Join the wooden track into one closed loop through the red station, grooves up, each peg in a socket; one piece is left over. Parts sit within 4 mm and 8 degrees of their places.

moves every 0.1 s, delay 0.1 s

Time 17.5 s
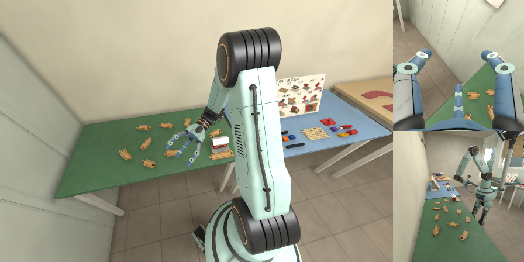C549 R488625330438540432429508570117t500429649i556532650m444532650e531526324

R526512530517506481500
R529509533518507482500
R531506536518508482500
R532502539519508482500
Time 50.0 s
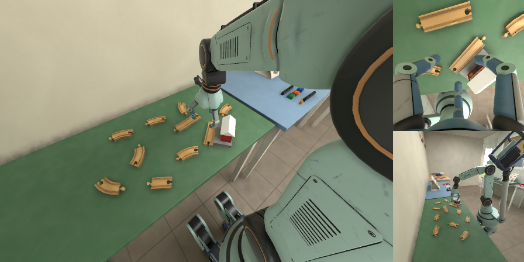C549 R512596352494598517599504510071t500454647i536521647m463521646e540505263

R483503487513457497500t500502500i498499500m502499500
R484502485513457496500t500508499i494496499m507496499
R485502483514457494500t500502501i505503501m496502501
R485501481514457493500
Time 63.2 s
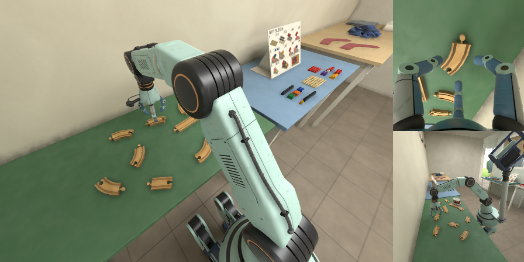C549 R453613379499600501470499595067t500458646i536521647m464521647e507535312

hold
R500505500
R499510500
R499514500
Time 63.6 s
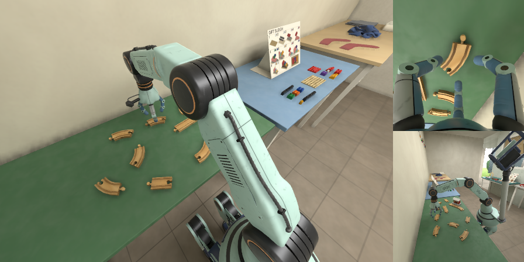C549 R453615379500600500470500595067t500458646i536521647m464521647e507536312

R499515500499500500500t500505500i496498500m505497500
R499514500
R500511501i496498500m505497500
R500506500t500504500i496498500m505497500
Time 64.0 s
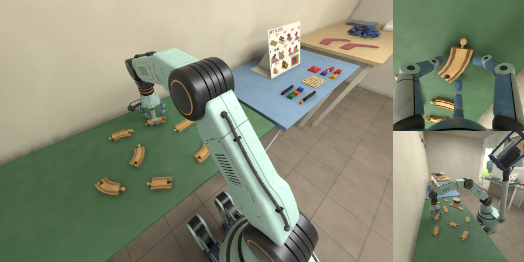C549 R452621379500600499470501595059t500462646i533519647m468518647e506538313

Rt500504500i496498500m505497500
Rt500504500i496497500m505497500
Rt500504500i496497500m505497500
Rt500499500i496497500m501500499
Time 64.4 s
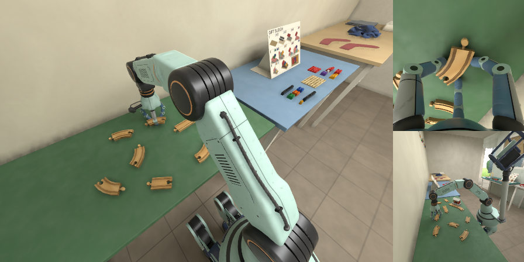C549 R452622379500600500470500595051t500466647i529517647m472516647e506538313

Rt500502499i497498499m504498498
Rt500505499i495497498m506496498
hold
Rt500506499
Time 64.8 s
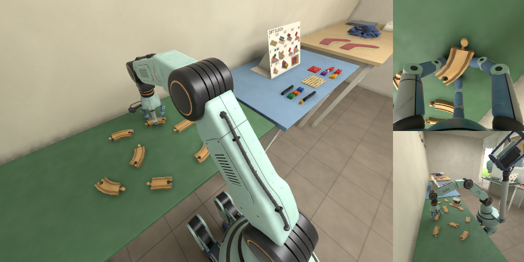C549 R452622379500600500470500595047t500466646i527516646m476515646e506538313

R500496500i497496499m502497499
R500491500501500500500i498496499
R501481499503498502500m502496499
R503472496506495505500
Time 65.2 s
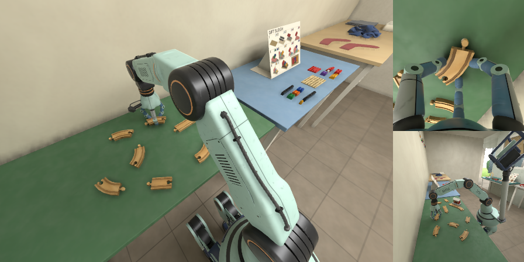C549 R452619379500600501470499595046t500466647i526516646m476515646e507535312

R508472489515486510500
R512479481523476513500
R518487473529467511500
R522496467532460507500
